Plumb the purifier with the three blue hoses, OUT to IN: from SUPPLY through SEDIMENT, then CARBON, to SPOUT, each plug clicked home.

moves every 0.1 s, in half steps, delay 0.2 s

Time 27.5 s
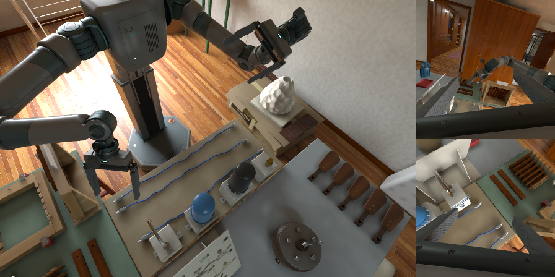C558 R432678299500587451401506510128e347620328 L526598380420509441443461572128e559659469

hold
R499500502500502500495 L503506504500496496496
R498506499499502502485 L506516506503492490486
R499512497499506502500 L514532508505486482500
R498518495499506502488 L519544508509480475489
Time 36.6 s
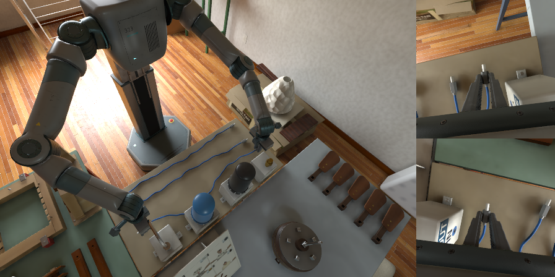C558 R442745283497599485430509571018e371648326 L583745386517598510553499415016e551667462

R498476567482462517500e502486496 L479476500503538495500
R507476563484460516500 L479478500503540495500
R518482560487458516500 L479480500503542495500
R530484555488458514500 L479486500501542494500
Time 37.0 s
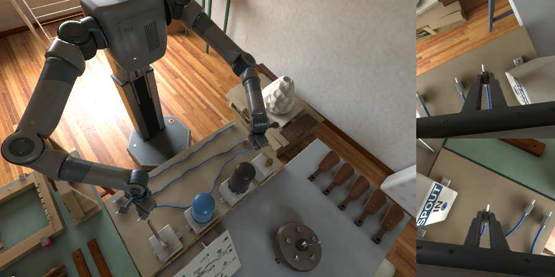C558 R441741294491596472415508553016e368645325 L580740386522597507534500406016e554666465

R540488549491456513500 L479488500501542494500
R549490545492456514500 L479492500501544494500
R556494539497456514500 L479494500500544496500
R564496537499456515500e570498497 L478496499498544495500
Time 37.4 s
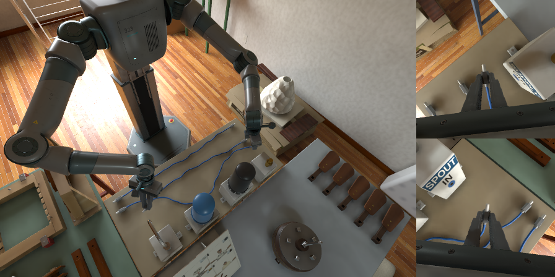C558 R446738304492592462404502527016e374644325 L576738385528596502506500400016e557665470

R569496533499456515500 L478498499498544495500
R572498535499456515500 L478500499497544494500
R572502535497456514500 L478502499498546492500
R572504535496456516500 L478504499497546494500
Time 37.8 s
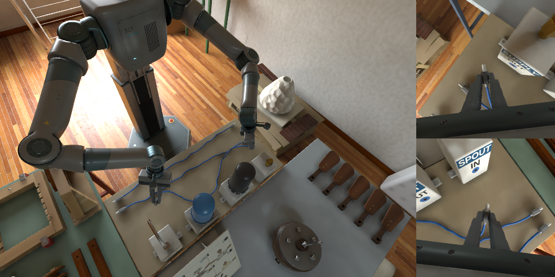C558 R455738309494591459400495504016e382644324 L573737385530595495483500401016e558664473

R571506536494456515500 L476506498497546494500
R572508539494456515500e586504513 L478508499497544494500
R571514541493458517500 L478512499497544494500
R571516541493458517500 L478514499497544494500
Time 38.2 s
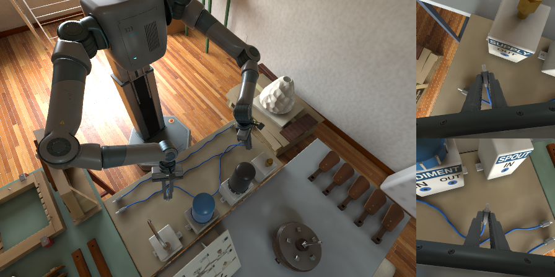C558 R468738315496590456403485479016e394645325 L569738384532594485458500409016e560665478

R571520541492458519500 L479518498496544495500
R572520539491458516500 L483518493494544494500
R570524526491464513500 L491522488495538497500
R566526513493470510500 L499524481495532497500
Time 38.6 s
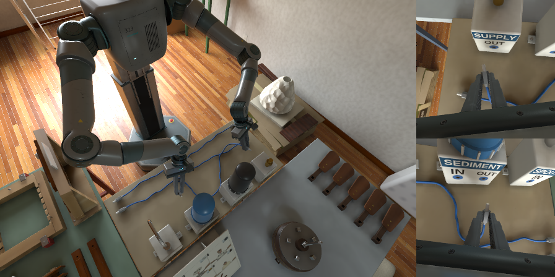C558 R480741321498588452414474456016e408646328 L565740384530592475436500423016e562665483

R550524495494482506500 L507522474
R535520485 L514520474498510499500
R518512484 L511512479
R508506489
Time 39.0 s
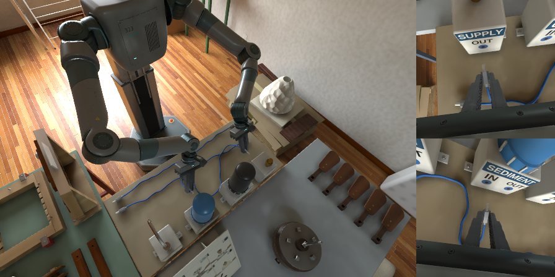C558 R491746324501585448425466443016e420649332 L565745381526591467422500437016e562666485

L502500496
hold
hold
hold
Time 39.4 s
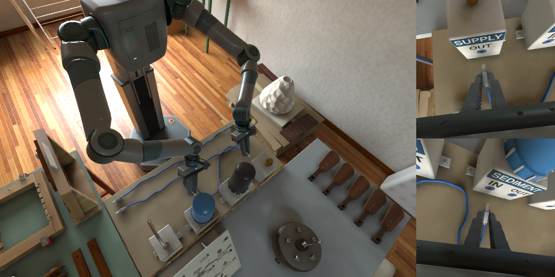C558 R494748321501585448426466442016e422650333 L567747378526591466421499439016e561667483

hold
hold
R497498501 L497498501
R496498500
Re506496501 L498498499
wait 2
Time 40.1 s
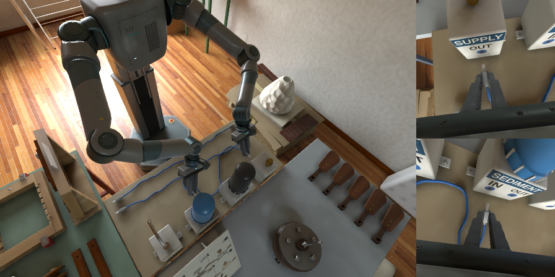C558 R494748321501585448426466442016e422650333 L567747378526591466421499439016e561667483

L497496501
hold
R499498502500500500509
R499500502505500498500
R499502502511502497500
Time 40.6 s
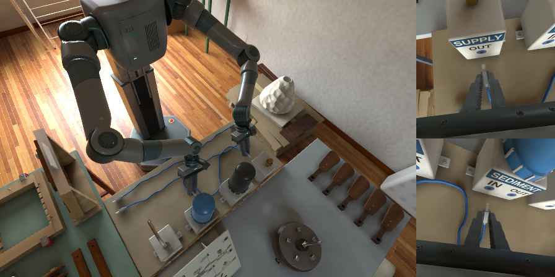C558 R494748321501585448426466442016e422649333 L567747378526591466421499438016e561667483

R499506502520502493500
R496508503526504489500
R496510503533504486500
R498510504535504485500
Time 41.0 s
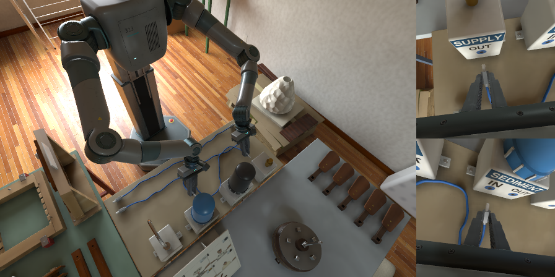C558 R494748321502588452425470441017e420649333 L567747378526591466421499439016e561667483

R501510503535502485500
R501510503530502487500
R500512504525502488500
R498512504518500492500
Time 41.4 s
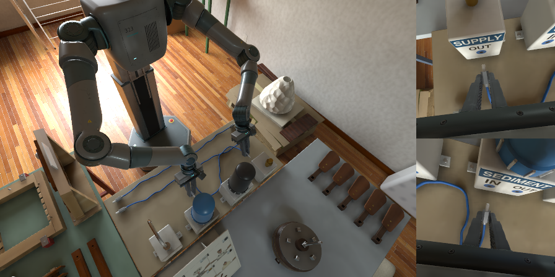C558 R494750322509595470422488439017e412649330 L567747378526591466421499439016e561667483

R498514504
R499514502505500498500
R499512502
R499510502500500500509
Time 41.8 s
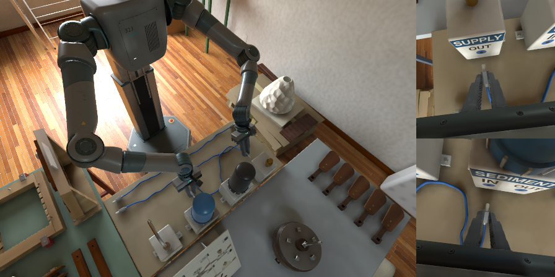C558 R494753322514597482422500438017e407651329 L567747378526591466421500438016e561667483

hold
R498508504
hold
L499498502
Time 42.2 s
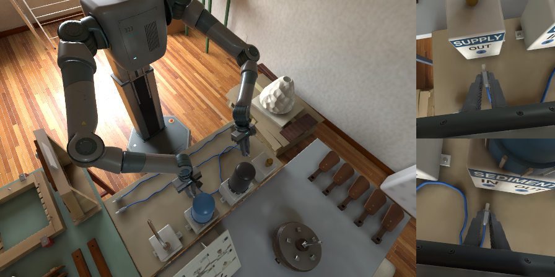C558 R494753322514597482422500438018e407651329 L567747378526591466421499439016e561667483

hold
hold
R495504504500502500510
R495502504
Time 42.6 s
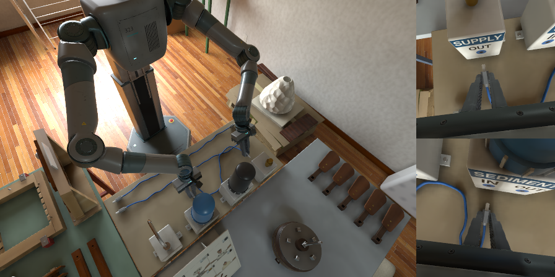C558 R494754322514597482422500438017e407652329 L567747378526591466421499438016e561667483

hold
R499496502500500500500
hold
R499496502500500500473
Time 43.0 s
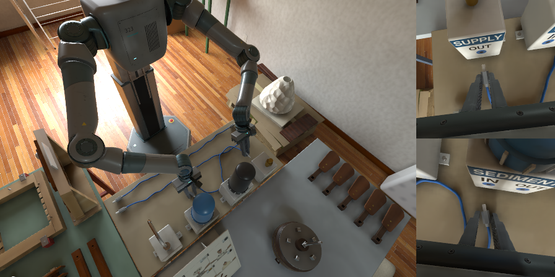C558 R494754322514597482421500439027e407652329 L567747378526591466421499438016e561667483

hold
hold
hold
hold
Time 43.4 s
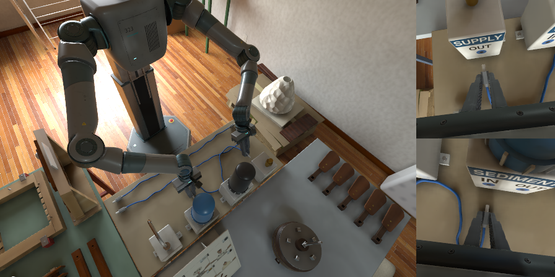C558 R494754322514597482421500438016e407652329 L567747378526591466421499438016e561667483

hold
R498498504500500500510
R497498505500500500504
R493496510
R492496511
R493496510
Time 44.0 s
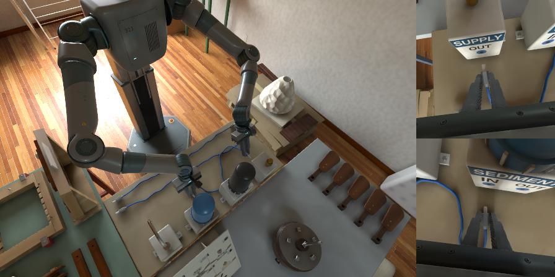C558 R494754322514597482421500438020e407652329 L567747378526591466421499438016e561667483

hold
hold
R498498504500500500490
R499498502500500500490
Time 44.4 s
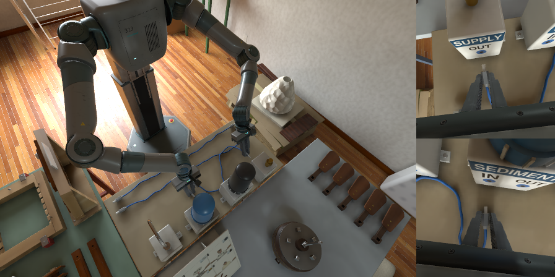C558 R493754323514597482421500438020e406652329 L567747378526591466421500438016e561667483

R499498502500500500492
R499498502500500500492
R499496502497500501492
R499486502492500502500
R500474500485498503500
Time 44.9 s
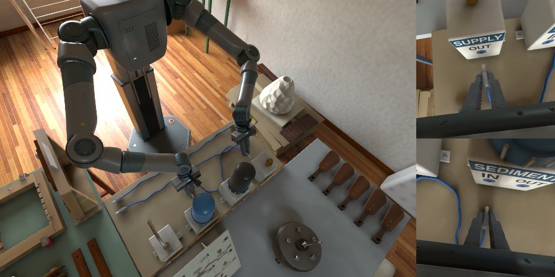C558 R493754323514598483421500438016e406652329 L567747378526591466421499438016e561667483

R504466500475498505500e529480502
R507466495467498507500e542482507
R510470494461498509500e557486513
R511476492466498509500e553496515
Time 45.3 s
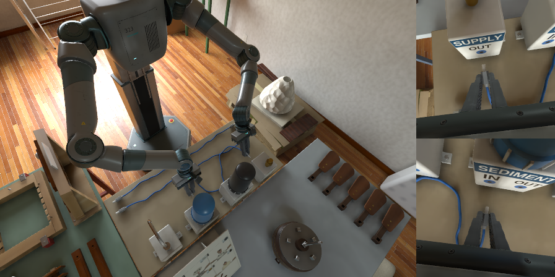C558 R493750323512596473422492438016e410649329 L567747378526591466421500438016e561667483

R510482494471498507500
R506488497481498506500
R501494498489498503500
R500496500495498502500
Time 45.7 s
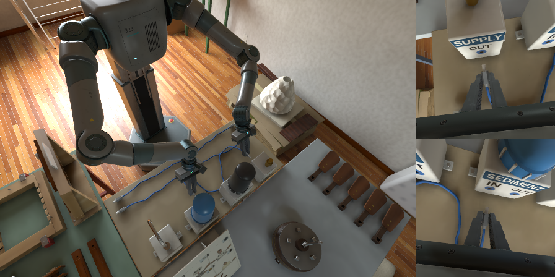C558 R495747322508589456423477440016e417648331 L567747378526591466421499438016e561667483

hold
hold
R502496496504502502500 L501496498505500503500
R507494490506502506500 L506494494511500508500
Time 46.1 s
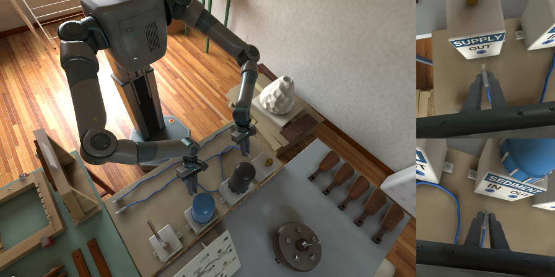C558 R495746321507588453424474440016e418648331 L567747378526591466421499439016e561667483

R514492483511504508500 L508492489518500512500
R519492478515504510500 L512490486523500517500
R522490476517506511500 L513490484526500519500
R521490477517504511500 L513488484525502521500
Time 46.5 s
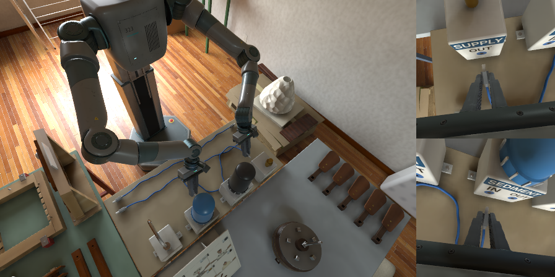C558 R496746320504589455424474440016e419647332 L568746377522593471421500438016e560665479

R518492480511504508500 L510490485517502514500
R512494486504502505500 L509492487510500507500
R507496490 L508496489
R507496492 L509496487500500500500
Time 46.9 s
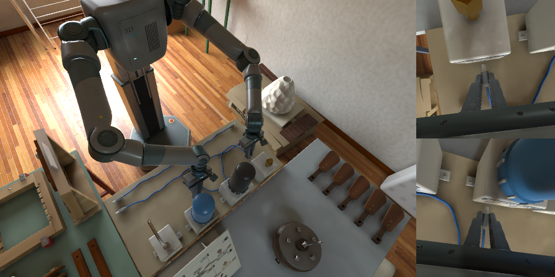C558 R500745316497593464424474440016e424646334 L570745374511598485421500439016e557661468

R507496492 L510498485
R507498492 L513498484498500499500
R506498494 L514498483496500498500
R507498492 L519498478
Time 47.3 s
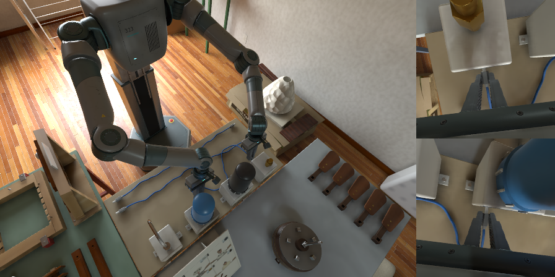C558 R501745314496593464424474440016e427647335 L572745371510599487421500439016e555660463

R507498492 L520498476496500495500
R507498492 L521498473
L526500469494500494500
L528500465491500495500
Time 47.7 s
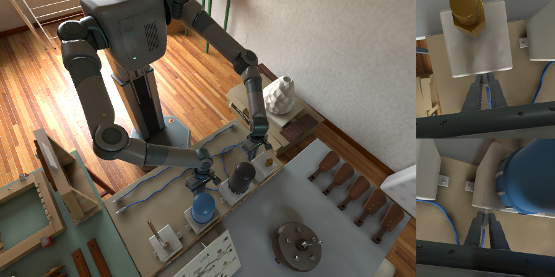C558 R502745313496593464424474440016e427647335 L573745370510599487421500439016e554660461

L523500469
L524498472
L518498480492500493500
L510498490494500494500
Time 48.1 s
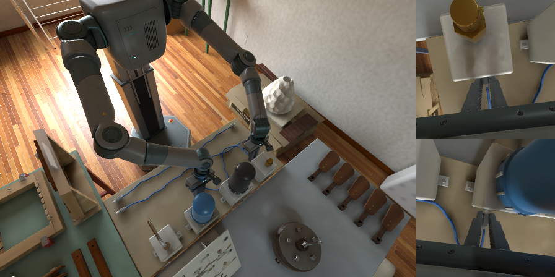C558 R502745313496593464425474440016e428647336 L574745369509599488421500439016e552660458

L502498501
L493496510495500497500
L491496509
L491496509
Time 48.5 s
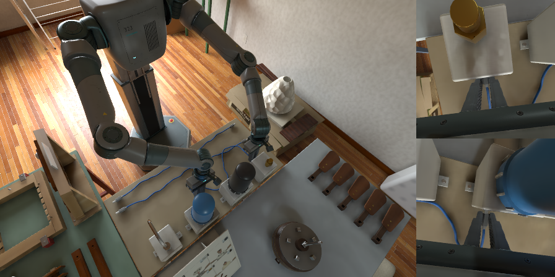C558 R502745313495593465424473440016e428647335 L574745369510599488421500439016e552660458

hold
hold
hold
R499498497499500497509
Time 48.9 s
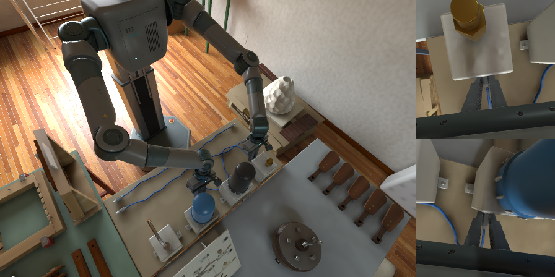C558 R503745312495593464424473440016e427647335 L574745369511598486421500439016e555660462

hold
hold
R498500499498498499509
R497504501
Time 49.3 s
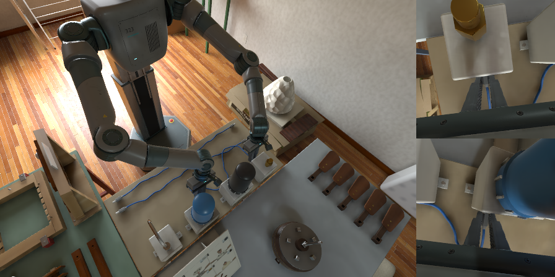C558 R503745312496593464424474440017e427646335 L574745369511598486421500439016e555660462

R494506503
R492510507500500500509
R488512509
R484516512
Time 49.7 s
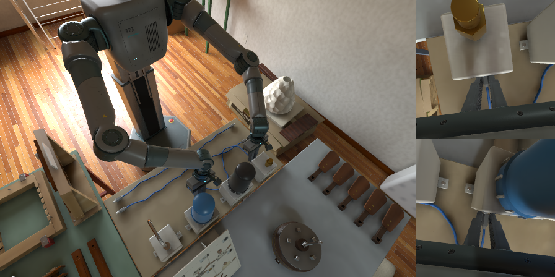C558 R503745312497593463424474440017e427647335 L574745369511598485421500439016e555660462

R482518516502500501509
R482514516
R489506512
hold
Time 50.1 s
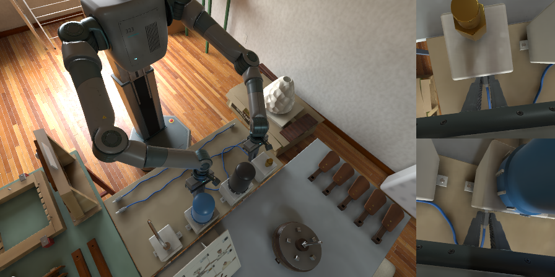C558 R501747313497593463424474440018e426647334 L574745369511598485421500439016e555660462

R493500508
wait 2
R497498505507504504490
R498496504511506508500
R499494502
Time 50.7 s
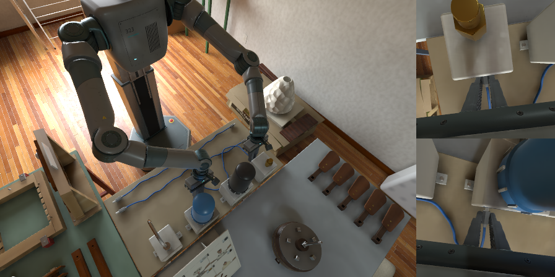C558 R501747313496593464424474440016e426648334 L574745369511598485421500439016e555660463

R500496500
R502498496
R504498493
R509498487
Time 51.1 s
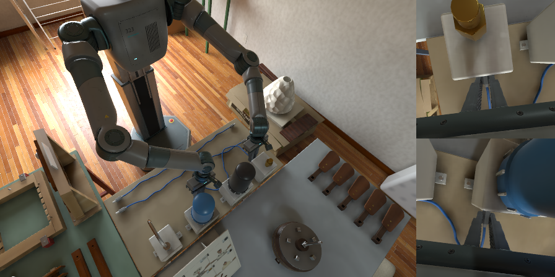C558 R501747314491595469424474441016e428648336 L574745369511598485421500439016e555660462

R512498482497500496500
R518500476
R521500470496498495500
R524500465494498494500
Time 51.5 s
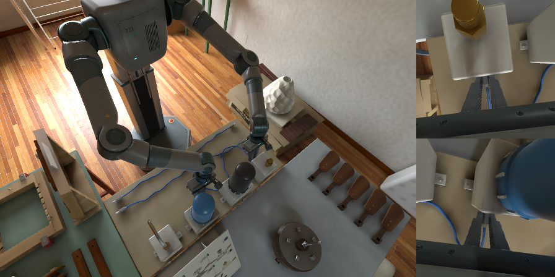C558 R501747313491595469424474441016e429648336 L574745369511598485421500439016e554660462

R523500467
hold
hold
R517498477493498492500
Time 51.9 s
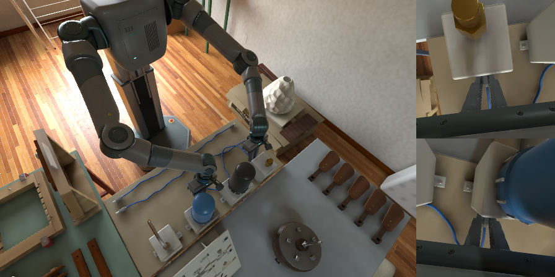C558 R502747312490595470424473441016e431649337 L574745369511598485421500439016e554660462

R509498487495498493500
R501498498497498494500
R493496508
R494496511
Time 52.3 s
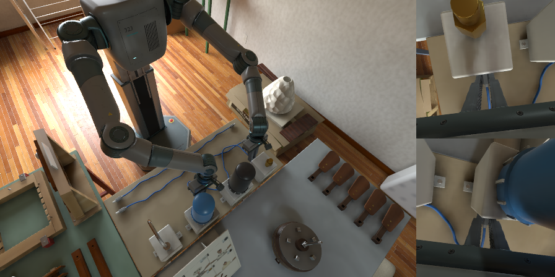C558 R502747312489595470424473441015e432649338 L573745369511598485421500439016e554661462

R494496511499500497500
hold
hold
hold
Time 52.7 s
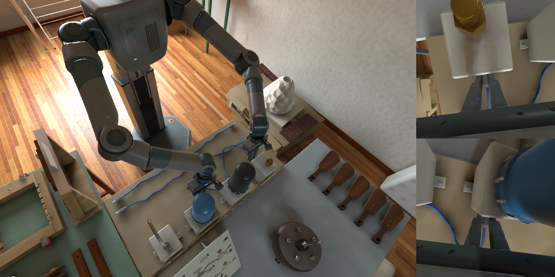C558 R502747312491595469424474441015e429648336 L573745369511598486421500439016e555660463

R499496506 L504496497498500499500
R502496501 L510496490
R503496499 L514498483497500496500
R504496497 L520498476
R504496497 L522498471494500494500
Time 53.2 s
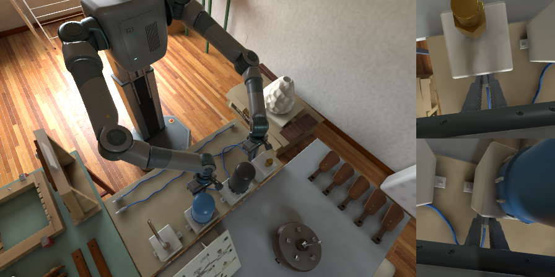C558 R502747312491595469424474441015e429648336 L573745369510598486421500439016e555660462

R504496497 L525498470
hold
hold
R503496499 L518498480
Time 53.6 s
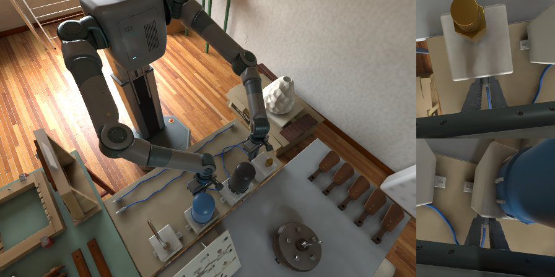C558 R502747312491595469424474441015e431649338 L574745369510599487421500439016e552660459

R502496501 L510498490494500494500
R501496503e499490497 L500498500495500497500
R499496502 L493496508
L491496509496502498500
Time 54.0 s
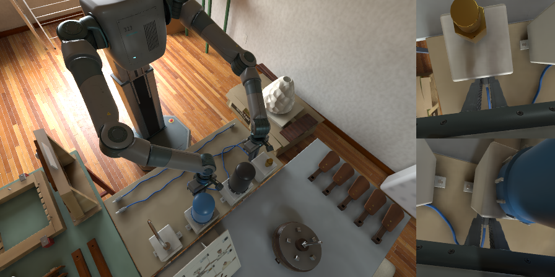C558 R502747312491595470424474441015e431649338 L574745369510599488421500439016e552660458

hold
R498496499 L492496507
hold
hold
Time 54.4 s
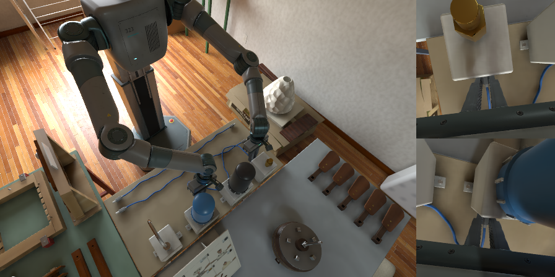C558 R502747312491595470424474441015e430648336 L574745369511598486421500439016e554660461

R498496499498498499519 L492496507500500500518
hold
hold
hold
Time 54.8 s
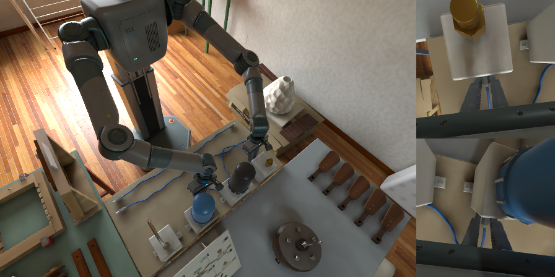C558 R502747312491595469424474441034e430647336 L573745369511598486421500439033e555660462

R493492508499500497500 L494490506498500499500
R486474517496500495500 L487472516495500497500
R468454526492504493500 L478454532490494493500
R444442529490514490500 L472446544488484489500
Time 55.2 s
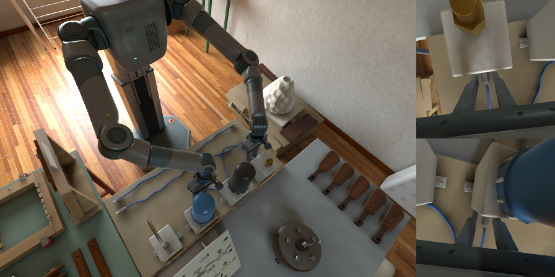C558 R502747312492595469424474440034e430647336 L573745370511598486421500439034e555660463

R424450523491526488503 L473454547486474488503
R413466510493538487500 L476472540488464489500e517500541
R412486498495544488500 L485490533491458491500
R414496490496546491500 L489502528493456492500
